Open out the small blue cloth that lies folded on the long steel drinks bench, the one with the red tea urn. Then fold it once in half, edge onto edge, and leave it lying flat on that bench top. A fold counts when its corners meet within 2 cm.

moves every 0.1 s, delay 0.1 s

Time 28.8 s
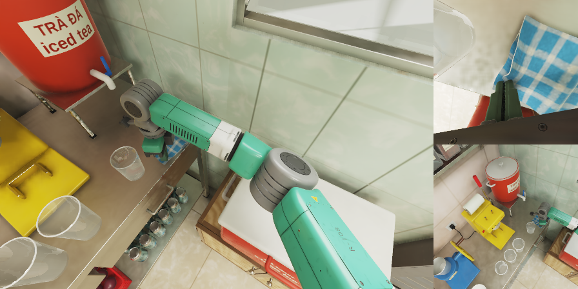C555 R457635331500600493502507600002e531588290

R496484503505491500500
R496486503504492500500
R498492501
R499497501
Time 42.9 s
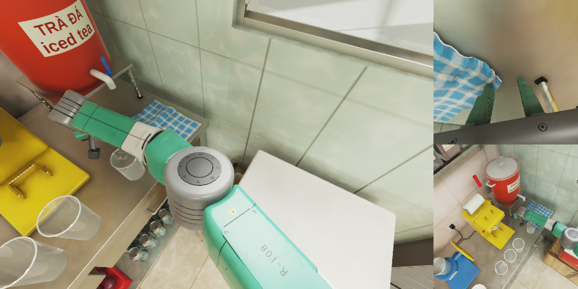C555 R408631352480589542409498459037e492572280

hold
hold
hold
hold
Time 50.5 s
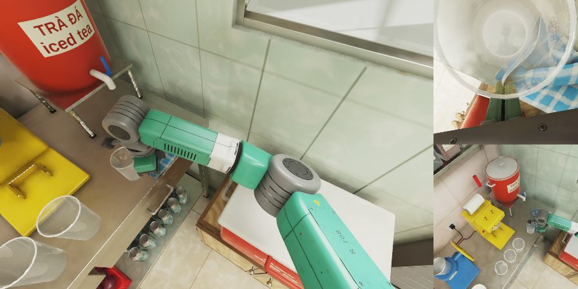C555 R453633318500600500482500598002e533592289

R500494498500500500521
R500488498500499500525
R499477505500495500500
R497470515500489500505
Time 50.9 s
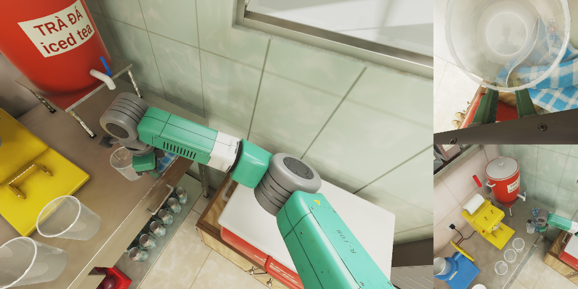C555 R453629318500600500479500598027e533590290

R495470524500480500500e492465511
R495476527500472500503e493461511
R496479529501468500500e491465508
R495482529501467500500e486472504
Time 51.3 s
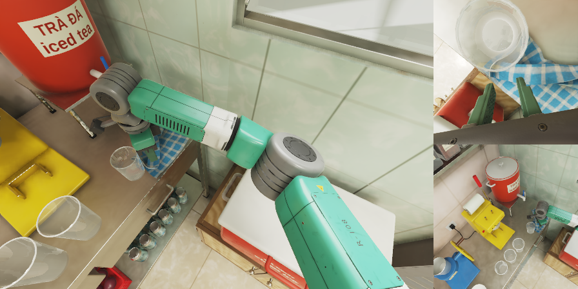C555 R452618328500600500447500585033e529576294

R493487529503467499500e484478501
R492493529506467499500e486483500
R492498528509468499500e490487500
R492500528510468499503
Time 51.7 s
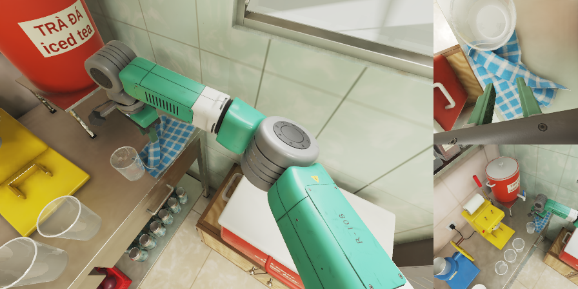C555 R449615340500600507415496553033e523569294

R491500528509468499500
R491500528509468499500
R491500527509470499500
R492501524508472499500
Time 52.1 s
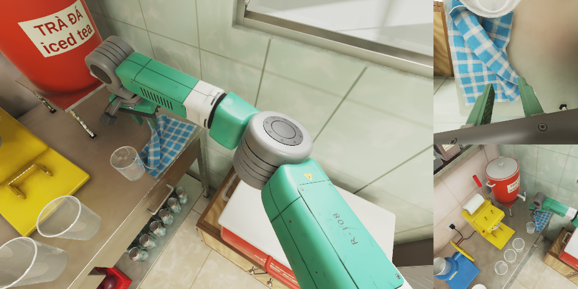C555 R445614351496598518401494511036e520566294

R493501519506479499500
R496500513504486499500
R498500507503492500500
R499500502
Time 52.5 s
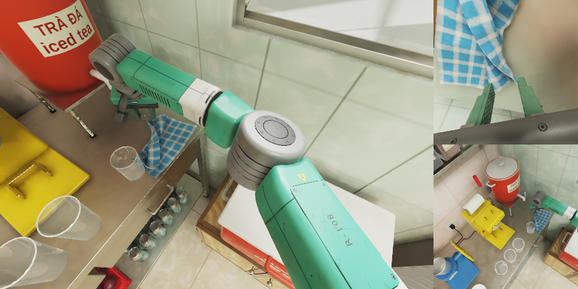C555 R443614357492597523401495488036e517565293

hold
hold
hold
R497500504501495500508
R494500509503490500519
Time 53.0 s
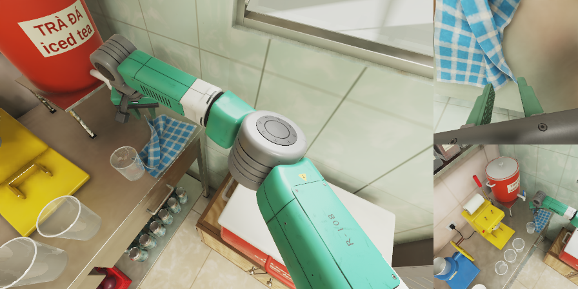C555 R443614357492597523401495487036e518565293

R492499512504486499500
R491499514505484499505
R492499512504486500500
R494500509503490500500
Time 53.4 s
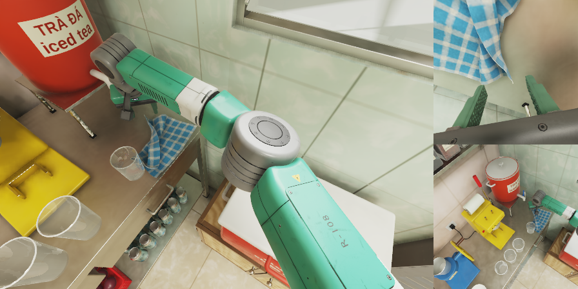C555 R440614362488596526405497468060e513564292

R497500505502495500500
hold
hold
hold
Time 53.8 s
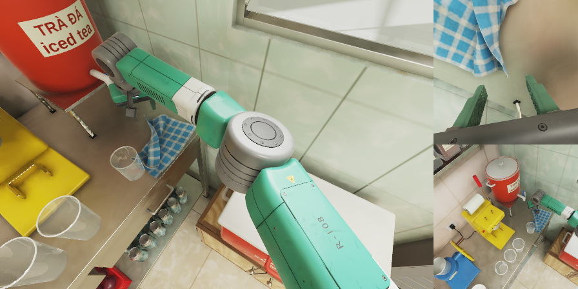C555 R439614364486595527408498461060e513564292

R500507502501499500496e502501500
R499513504502498500492e500503500
R499518505502497500500
R498519505502497500495
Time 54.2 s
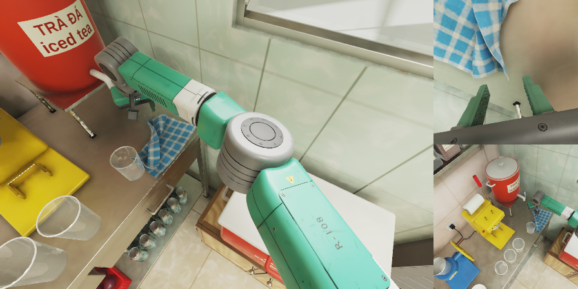C555 R438618365485595529409499459052e512565291

R498520505502497500500
R498520506502498500497
R499517505502498500500
R499513504502498500500
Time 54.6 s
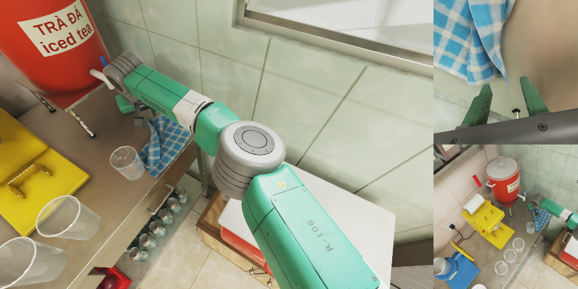C555 R438625367485594531410500456044e511568290

R500507502
hold
R500500500
hold
hold
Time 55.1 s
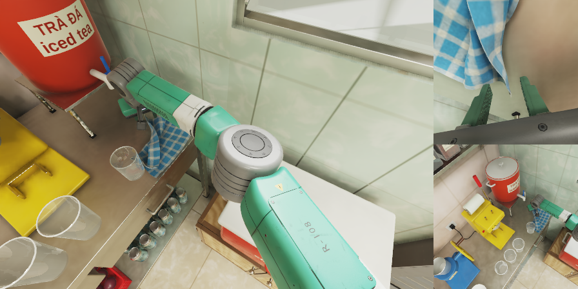C555 R438628368484594532411500455044e510570290

R500500500500500500460
R500500500500500500460
R500500500500500500468
hold
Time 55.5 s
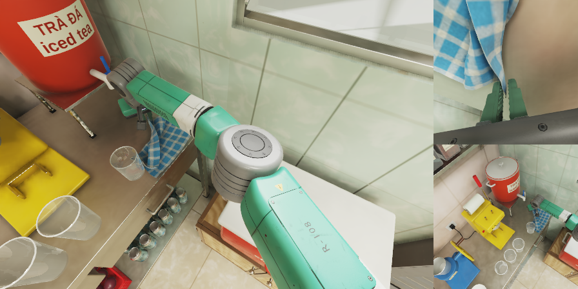C555 R438628368484594532411500455002e510570290

hold
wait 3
R506492501499504500500
R512483501498508500500
R522475502496513500500
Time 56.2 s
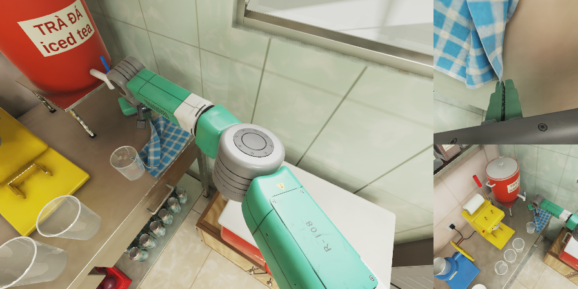C555 R440625368486594532409500460002e512569291

R530473502495518500500
R539477501495522500500e526487510
R545486500495524500500
R549502498495525500500
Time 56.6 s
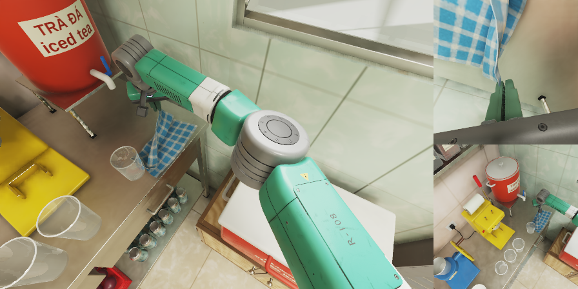C555 R454616368494596528401498487002e523565294

R546516496495525500500
R539525495496523500500
R531527495497519500500
R522523496498514500500
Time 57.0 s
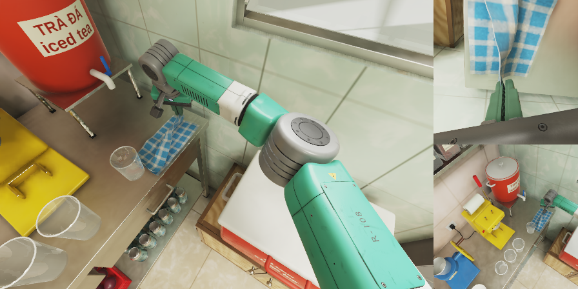C555 R470624367502597524402497518002e534571295

R514517497498509500500
R506509498
hold
hold
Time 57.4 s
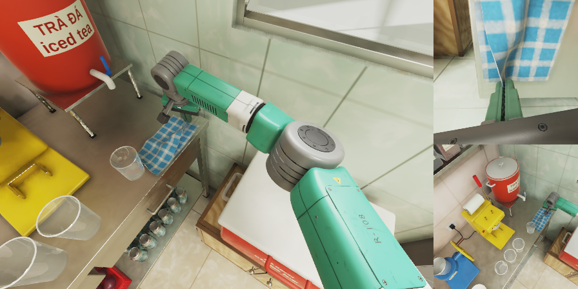C555 R474629366503597522403498526002e536574295

R506504498500503500500e507500500
R511509495500507500500
R514511494500508501500
R512509495500507501500
R507505497
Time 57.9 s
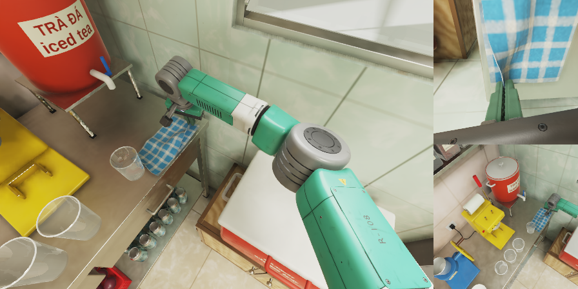C555 R478632364504597522406497534002e542576295

hold
R500500500
hold
hold
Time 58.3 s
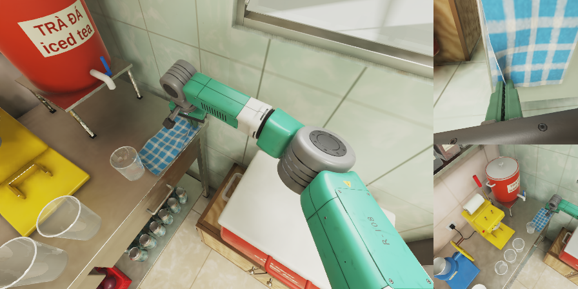C555 R479633364505597522407497536002e542576295

R502495499500500500521
R502489498500500500528
R498479499499497500500
R491471499497492500517
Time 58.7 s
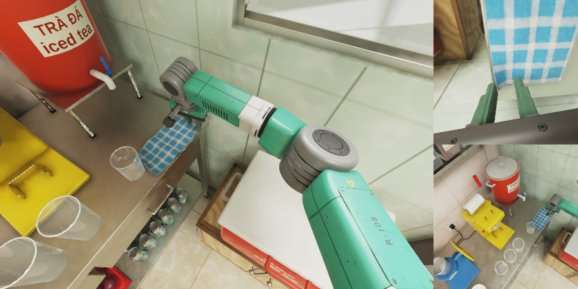C555 R479628363505598522406497534030e543575295

R486471494495483499500e492481503
R485476488493475499513
R487480483491471499500
R487480483491470499514
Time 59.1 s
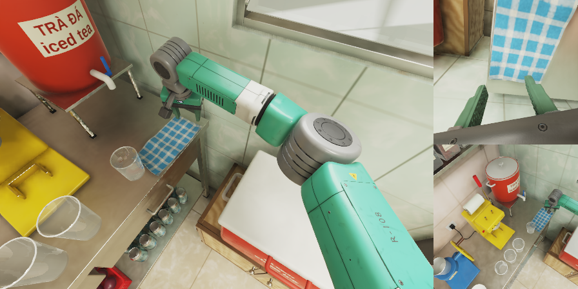C555 R475619360501599515401499510057e541570296

R486480483492469499500
R485479483494469498513
R486478482496469498500e492485501
R486477482497470498511e492484501
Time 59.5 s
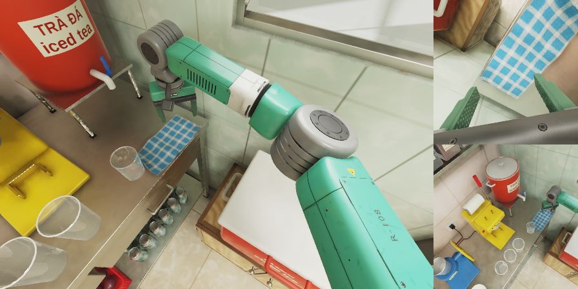C555 R468610352499600505407501463084e536564296

R487478483497472499500e493487500
R488481484497475499505e492489500
R491486488498480499500
R494491492498486499500
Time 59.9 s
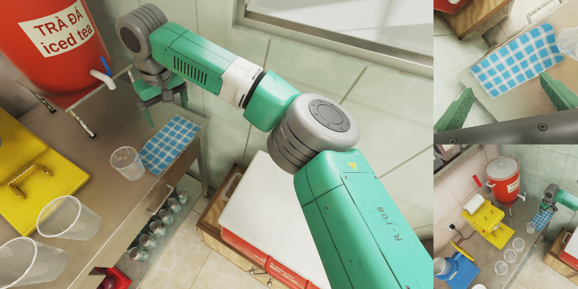C555 R464602346499600501426500433100e534559296

R497495496
hold
R501500500
R501500500500500500500
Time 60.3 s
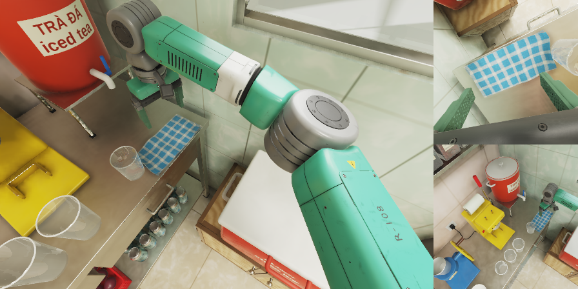C555 R463600345500600500430500428100e533558296

hold
R499505502500499500500
R496513504501498501500
R493523507501495502500
R491532511502493502500
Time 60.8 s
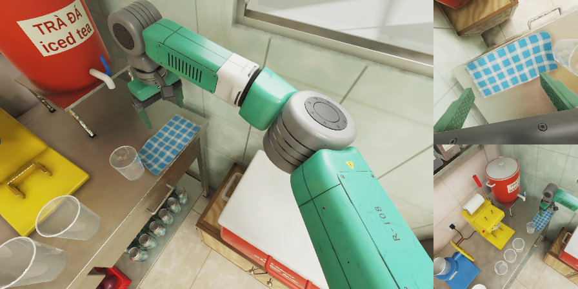C555 R462603346499600501432500427100e532560296

R490539513503492503500
R488543514503491503500e491518496
R489542514503491503500e489516496
R490538513503492503500e489515496
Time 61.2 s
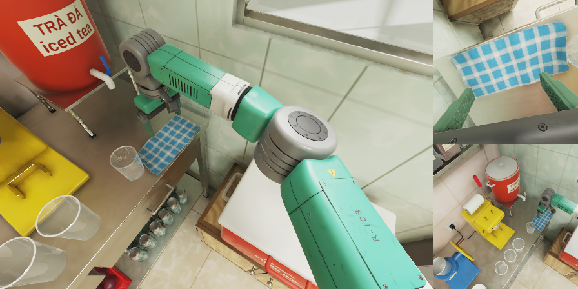C555 R458619351495600503441500419100e527568295

R492531511502494503497e491513496
R494523508502496502500
R496513505502497501500
R498506502
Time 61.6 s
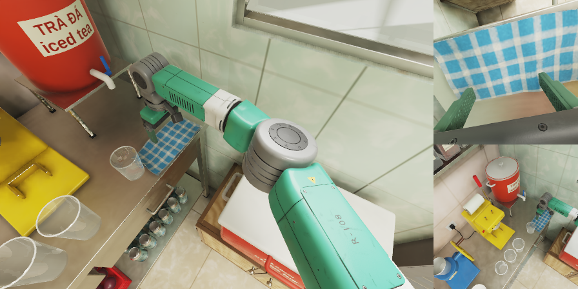C555 R455631355492600505447500415097e524572294

hold
hold
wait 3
R500501500
R500503500
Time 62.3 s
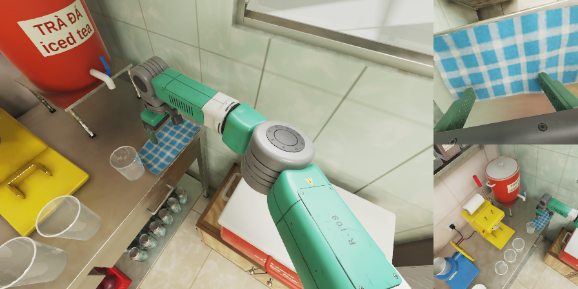C555 R455632355492599506448501414097e524572294

R500504500
R500505500
R500505500
R500505500
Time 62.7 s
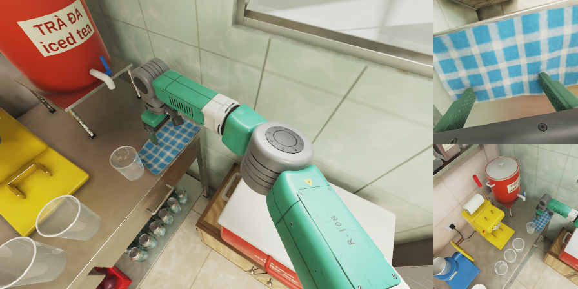C555 R455633355492599506448500414097e524573293

R500504500
R500505500
R500505500
R500500500
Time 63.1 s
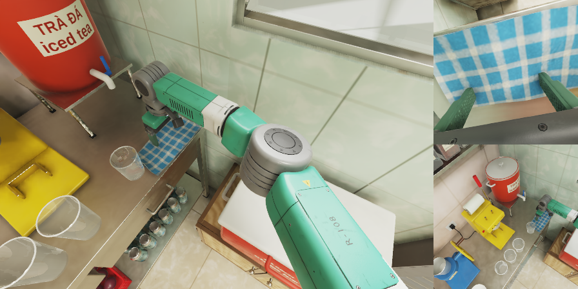C555 R455635355491599506448500414097e523574293

hold
hold
hold
hold
hold
